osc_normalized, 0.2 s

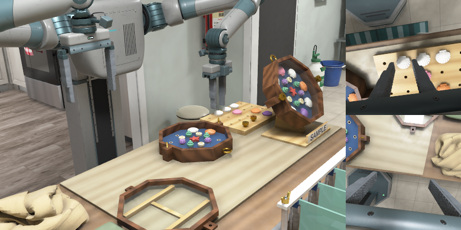R 463 -380 266, 0 0 -100, 0 -100 0, 128. L 454 196 71, 0 0 -100, 0 100 0, 42. Base. Camera 1359 -962 566, -66 66 -34, 72 69 -5

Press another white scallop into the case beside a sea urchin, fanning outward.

[0.000, 0.000, 0.000, 0.000, 0.000, 0.000, -1.00, -0.001, -0.002, -0.030, 0.000, 0.000, 0.000, 0.34, 0.000, 0.000, 0.000]
